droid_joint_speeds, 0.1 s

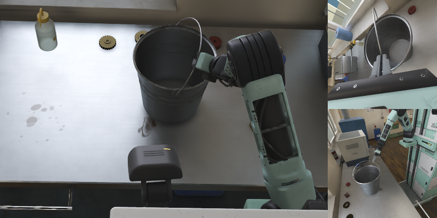R joints -32 37 -24 120 135 33 81, 780 64 344, 64 39 -66, 1 -86 -50, 4. Torso joints 926. Camera -279 238 1635, 57 -4 -82, -1 -100 5

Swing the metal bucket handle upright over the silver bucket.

[-0.52, -0.07, -0.16, -0.22, 0.14, -0.94, -0.18, 0.95, 0.000]
